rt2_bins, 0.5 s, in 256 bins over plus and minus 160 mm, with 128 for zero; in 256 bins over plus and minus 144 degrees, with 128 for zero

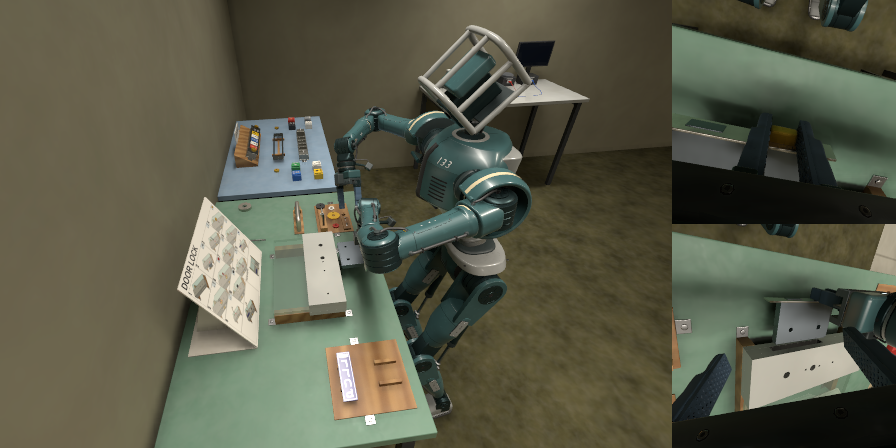R 347 -149 183, -1 53 -85, -36 79 49, 110. L 315 8 64, 0 0 -100, 0 100 0, 24. Base. Camera 531 905 887, -10 -80 -59, -99 14 -1

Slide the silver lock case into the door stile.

0 128 128 128 128 128 128 0 134 125 127 128 127 128 255 128 128 128
